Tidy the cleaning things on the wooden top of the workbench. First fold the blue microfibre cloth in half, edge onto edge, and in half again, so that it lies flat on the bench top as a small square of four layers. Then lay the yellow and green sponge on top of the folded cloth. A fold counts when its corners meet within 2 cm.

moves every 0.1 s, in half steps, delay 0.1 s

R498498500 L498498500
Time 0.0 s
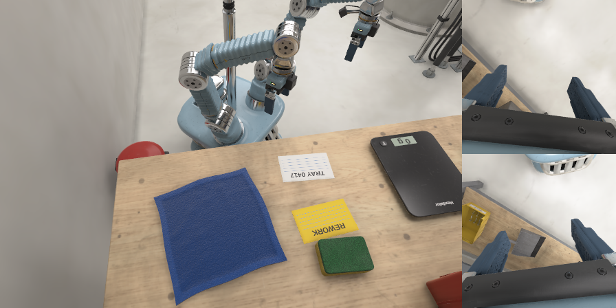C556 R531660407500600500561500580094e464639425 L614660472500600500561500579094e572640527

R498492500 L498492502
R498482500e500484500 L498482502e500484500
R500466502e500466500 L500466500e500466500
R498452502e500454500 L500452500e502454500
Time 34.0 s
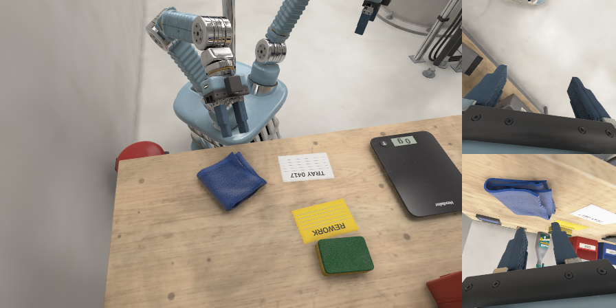C556 R496618341522562425585525546038e444615446 L614633472500600500561500579094e572613527

R520478437536548409508
R520482437540550408500
R520484439543548410508
R523490440546546413500
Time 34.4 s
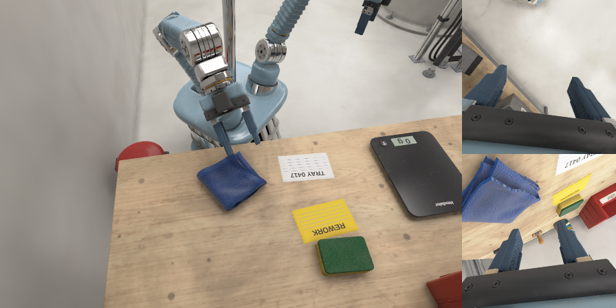C556 R500615328538562431590458512054e451613435 L614633472500600500561500579094e572613527

R525494442548546415508
R525498444552546416500
R527502443556544413508
R532506445556542415500
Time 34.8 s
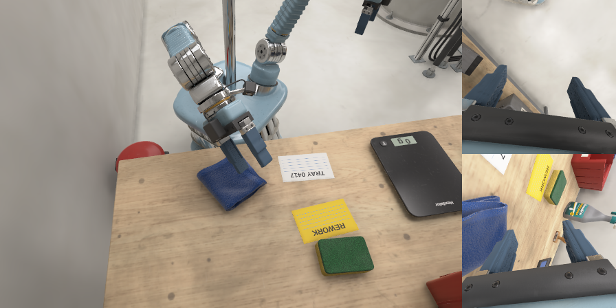C556 R506614315553557437546419465070e459613423 L613633472500600500561500579094e572613527

R534510444558540417508
R537516443561538418500
R543522442565536417506
R555528442566534421500
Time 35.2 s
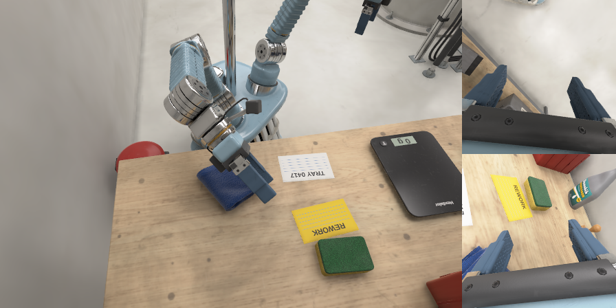C556 R514617302568546443477439424092e468617409 L613633472500600500561500579094e572613527

R563532440565530428500
R565534448552522443500
R555532458535516462500
R532516479516508480500
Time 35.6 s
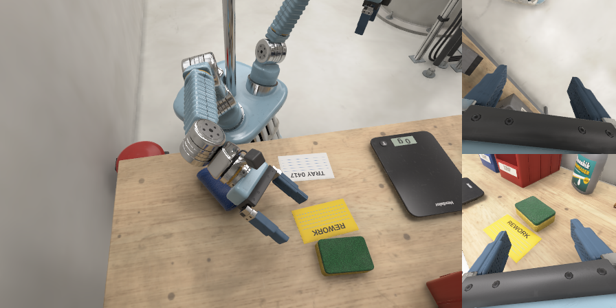C556 R526625290576535446445493417092e474622398 L613633471500600500561500579094e572613527

R513504493
hold
hold
hold
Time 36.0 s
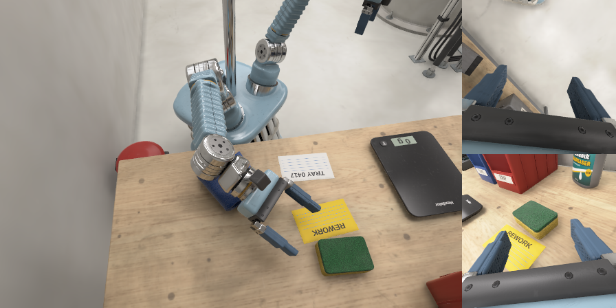C556 R529627287577534446443500418092e475623397 L613633472500600500561500579094e572613527

R501496504500500500500
R502498502
R514510491500498500500
R529526480500496502500
R543534469
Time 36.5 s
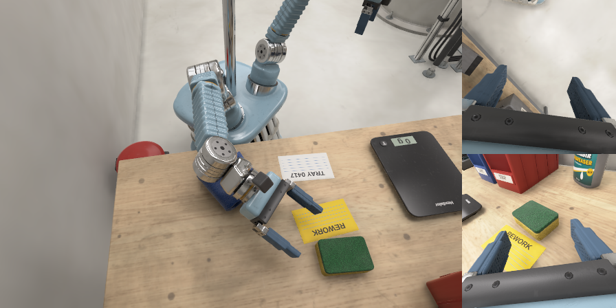C556 R532630285578534447444500417092e477625394 L613633472500600500561500579094e572613527

R548530466500496500500
R545520470
R536512476
R522502489
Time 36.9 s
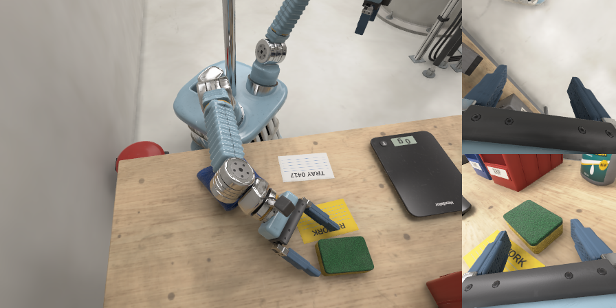C556 R541635279579535449445500416092e483632386 L613633471500600500561500579094e572613527

hold
R500494502
R498494502500500500484
hold
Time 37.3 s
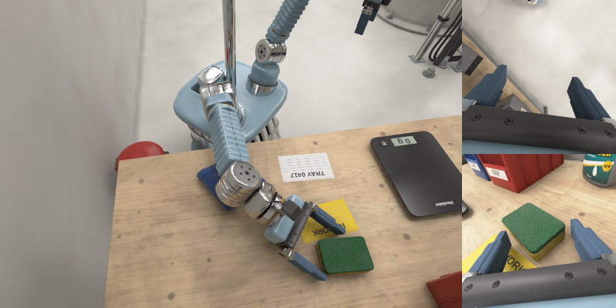C556 R542635278579535449445500416087e484633385 L613633472500600500561500579094e571613527

R498494502
hold
hold
hold
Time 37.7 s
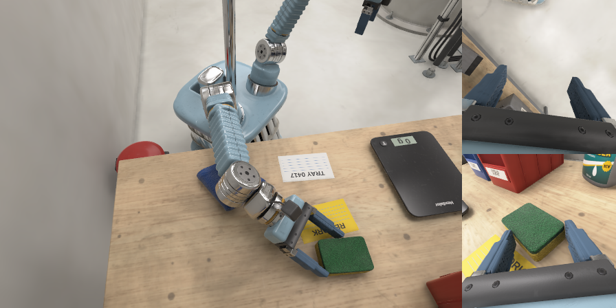C556 R542635278579535449445500416076e484633385 L613633472500600500561500579094e572613527

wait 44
R500496502500500500490
R500496502500500500490
R498494502500500500490
R499494504500500500490
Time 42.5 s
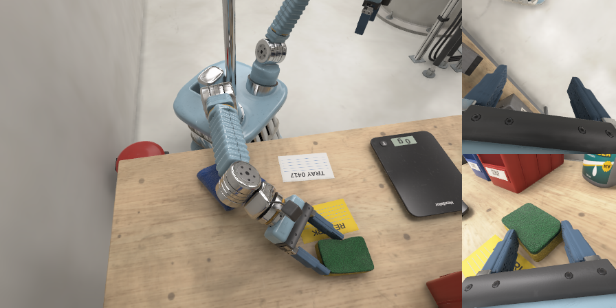C556 R542635278579535449445500416064e484633385 L613633472500600500561500579094e572613527

hold
R500496502
hold
hold
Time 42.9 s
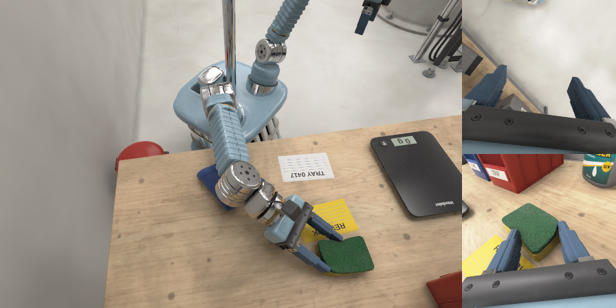C556 R542635278579535449445500416057e484633385 L613633472500600500561500579094e572613527

R499494504
R493484507
R484472513
R472458522
R463450530
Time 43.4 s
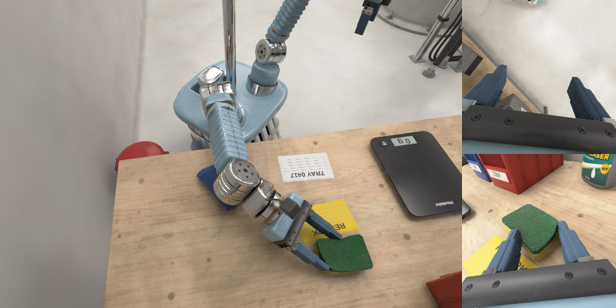C556 R540632279579535449445500416057e483632387 L613633471500600500561500579094e572613527

R458450535
R462456534
R476472523
hold
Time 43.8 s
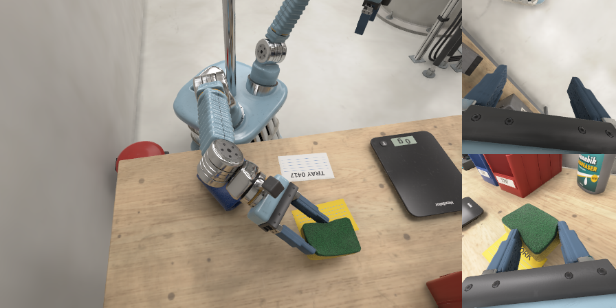C556 R533624285579535449445500416057e479628391 L613633472500600500561500579094e572613527

hold
hold
hold
R479488525498512500500
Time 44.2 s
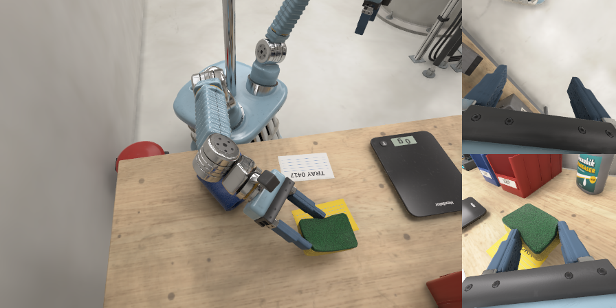C556 R532623286579535449445500416057e479627392 L613633471500600500561500579094e572613527

R457482548498524500500
R438472574498532500500
R431478580502536500500
R425480583502538500500
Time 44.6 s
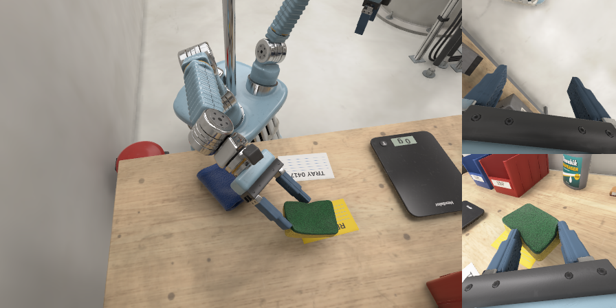C556 R523620296569534436432500427057e470617407 L613633472500600500561500579094e572613527

R423482583500538500500
R423484585500538500500
R422488587500536500500e471488618
R424498587500532502500e505486624
